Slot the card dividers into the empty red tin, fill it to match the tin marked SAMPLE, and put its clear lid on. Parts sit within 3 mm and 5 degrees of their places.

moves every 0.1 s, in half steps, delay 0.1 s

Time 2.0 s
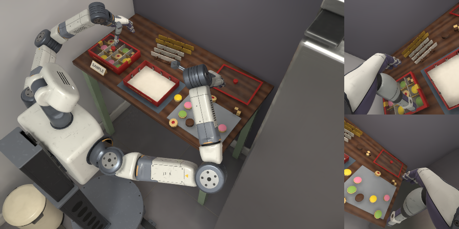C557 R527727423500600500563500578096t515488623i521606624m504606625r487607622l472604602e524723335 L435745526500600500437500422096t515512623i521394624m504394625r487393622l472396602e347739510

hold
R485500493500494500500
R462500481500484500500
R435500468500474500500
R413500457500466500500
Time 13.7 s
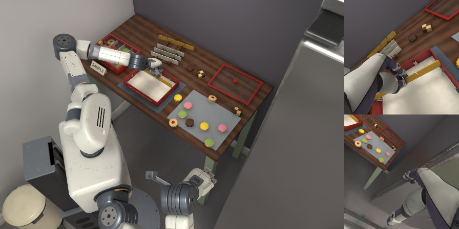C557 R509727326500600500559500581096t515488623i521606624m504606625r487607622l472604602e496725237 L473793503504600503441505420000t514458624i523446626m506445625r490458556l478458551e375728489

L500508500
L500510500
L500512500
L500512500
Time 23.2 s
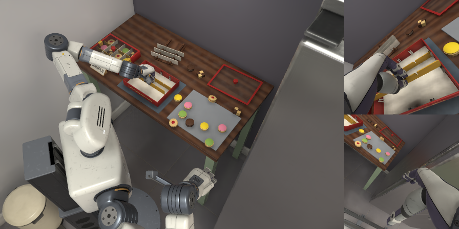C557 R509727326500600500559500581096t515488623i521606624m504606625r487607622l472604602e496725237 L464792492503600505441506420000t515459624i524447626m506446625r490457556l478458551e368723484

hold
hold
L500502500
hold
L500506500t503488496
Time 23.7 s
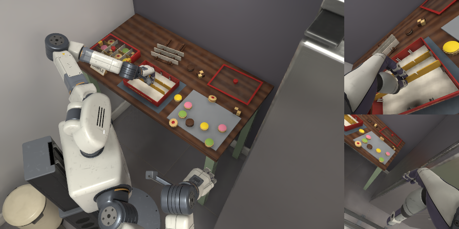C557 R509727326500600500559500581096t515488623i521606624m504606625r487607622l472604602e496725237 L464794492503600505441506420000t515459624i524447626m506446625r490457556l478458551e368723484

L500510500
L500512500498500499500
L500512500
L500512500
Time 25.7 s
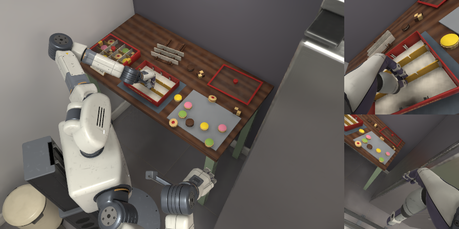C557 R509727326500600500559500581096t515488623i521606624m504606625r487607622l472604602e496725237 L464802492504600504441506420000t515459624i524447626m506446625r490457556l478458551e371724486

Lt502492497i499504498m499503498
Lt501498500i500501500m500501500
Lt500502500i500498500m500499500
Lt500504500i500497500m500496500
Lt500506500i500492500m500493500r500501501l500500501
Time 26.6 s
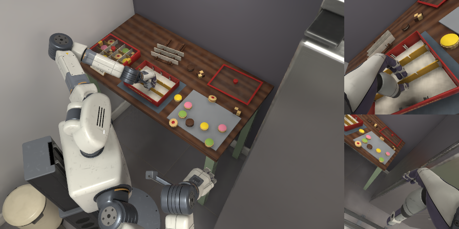C557 R509727326500600500559500581096t515488623i521606624m504606625r487607622l472604602e496725237 L464802492504600504441506420016t515468625i524438626m506437625r490459559l478460554e371724486

Lr500501504l500500503
L500496500i500501500l500500502
L500486500r500500502
L501472504
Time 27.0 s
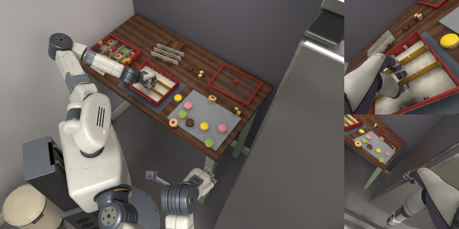C557 R509727326500600500559500581096t515488623i521606624m504606625r487607622l472604602e496725237 L464802492504600504441506420017t515469625i524437625m506438625r490460564l478460557e371724486

L504458514l501500501
L510452533500498500500
L519464559499494502500
L527480583497494501500
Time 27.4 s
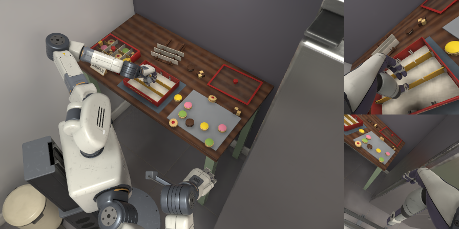C557 R509727326500600500559500581096t515488623i521606624m504606625r487607622l472604602e496725237 L465794495504600504441506419016t515469625i524438625m506438625r490460566l479460559e369723485

L533492593497494501500
L531498592497494501500
L530500594499494502500
L530498594500492500500
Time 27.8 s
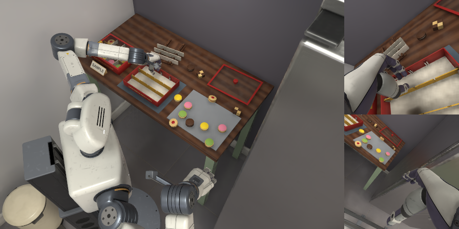C557 R509727326500600500559500581096t515488623i521606624m504606625r487607622l472604602e496725237 L471791513502600502445503417016t515469625i524438625m506438625r490460566l479460559e374726488

L529500592500492500500
L529502592499494502500
L531504592499494502500
L529510585499494502500
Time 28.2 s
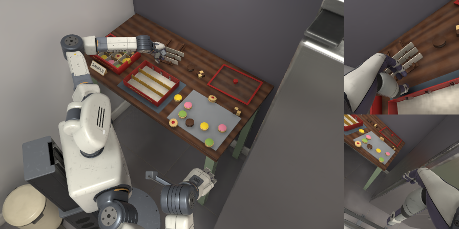C557 R509727326500600500559500581096t515488623i521606624m504606625r487607622l472604602e496725237 L477791533501600501449501414016t515469625i524438625m506438625r490460566l479460559e383733493

L521524564500494500500
L511532537500496500500
L503522516
hold
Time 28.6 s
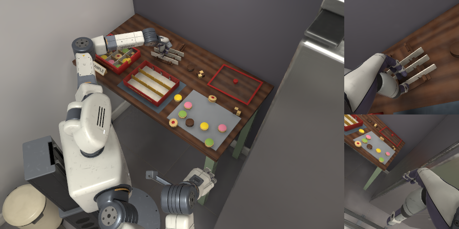C557 R509727326500600500559500581096t515488623i521606624m504606625r487607622l472604602e496725237 L482795547500600500452500412016t515469625i524438625m506438625r490460566l479460559e392739496

hold
hold
hold
hold
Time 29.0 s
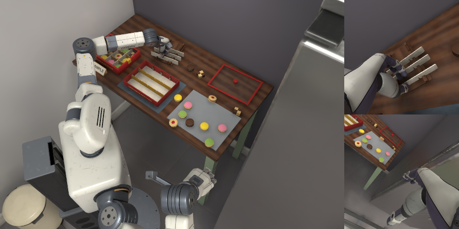C557 R509727326500600500559500581096t515488623i521606624m504606625r487607622l472604602e496725237 L482796547500600500452500412016t515469625i524438625m506438625r490460566l479460559e392740496

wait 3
Le503504499
hold
Le503502499
Le503500499
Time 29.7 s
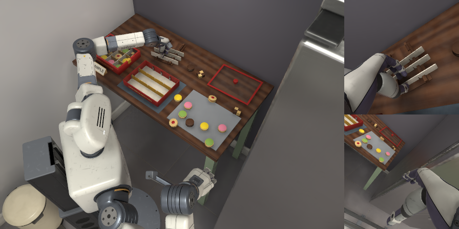C557 R509727326500600500559500581096t515488623i521606624m504606625r487607622l472604602e496725237 L482796547500600500452500412016t515469625i524438625m506438625r490460566l479460559e392740496

Le503502499
Le503502499
Le503502499
L502500501e503500499
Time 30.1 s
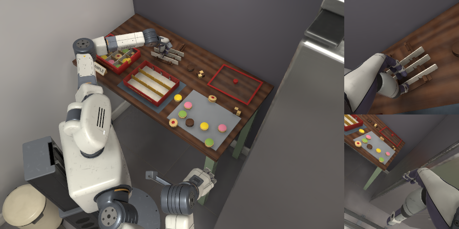C557 R509727326500600500559500581096t515488623i521606624m504606625r487607622l472604602e497725237 L482796547500600500452500412016t515469625i524438625m506438625r490460566l479460559e392740496

Le503502499
Re501500498 Le501586492
Le502616486
Le504638480
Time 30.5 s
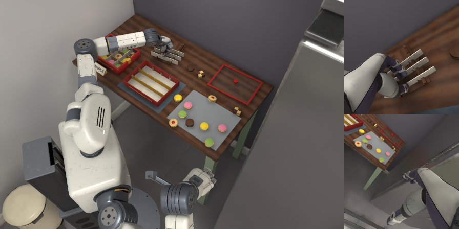C557 R509726326500600500559500581096t515488623i521606624m504606625r487607622l472604602e497725238 L485794546500600501450501413016t515469625i524438625m506438625r490460566l479460559e393741496

Le502646473
Le505642466
Le516622465
Le530586472
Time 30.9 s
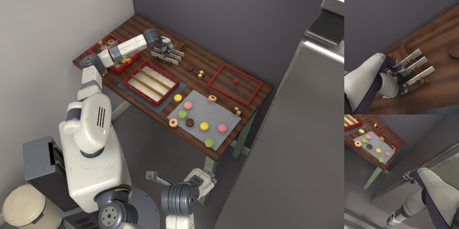C557 R509727326500600500559500581096t515488623i521606624m504606625r487607622l472604602e497725237 L482796547500600500452500412016t515469625i524438625m506438625r490460566l479460559e396763493

Le539564477
Le544560476
Le547558473
L500498500e551554473
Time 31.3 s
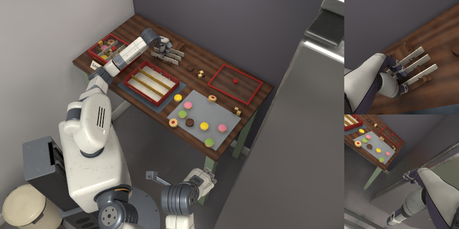C557 R509727326500600500559500581096t515488623i521606624m504606625r487607622l472604602e497725237 L482796547500600500452500412016t515469625i524438625m506438625r490460566l479460559e403779487

Le554548471
Le556542470
Le559538469
Le561532469
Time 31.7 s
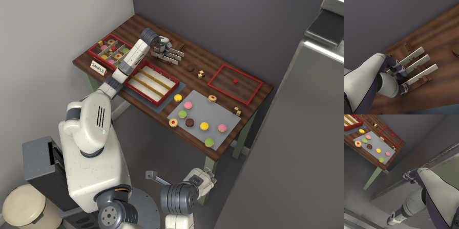C557 R509727326500600500559500581096t515488623i521606624m504606625r487607622l472604602e497725237 L482796547500600500452500412016t515469625i524438625m506438625r490460566l479460559e415789481

L500504500t500494499i500504500m500504500e556526470
L500512500e533520477
L501522498t500495500i500504500m500505500
L500524500t500497500i500504500m500505500
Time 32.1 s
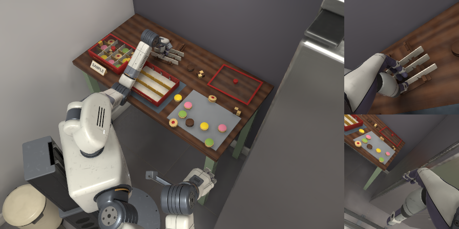C557 R509727326500600500559500581096t515488623i521606624m504606625r487607622l472604602e497725237 L482798547500600500452500412008t515464624i524442625m506441625r490460566l479460559e425795475

L500520500t500497500i500504500m500505500
L500512500t500496500i500504500m500505500
Lt500496500i500504500m500505500
Lt500500499i500502500m500501500
